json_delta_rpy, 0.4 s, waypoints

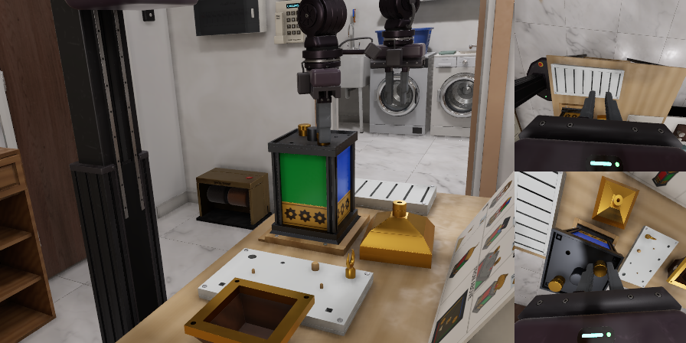R 465 -16 186, 0 0 -100, 46 -89 0, 23. L 534 278 206, 0 0 -100, 100 0 0, 18. Base. Camera 758 -798 376, -47 83 -29, 88 47 -6

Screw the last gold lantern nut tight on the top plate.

{"right": {"position": {"x": 0.3, "y": 0.1, "z": -0.7}, "rotation": {"roll": 0.0, "pitch": -0.2, "yaw": -48.8}, "grip": 0.00}, "left": {"position": {"x": -0.1, "y": -0.1, "z": 0.0}, "rotation": {"roll": 0.1, "pitch": 0.0, "yaw": 0.0}}}
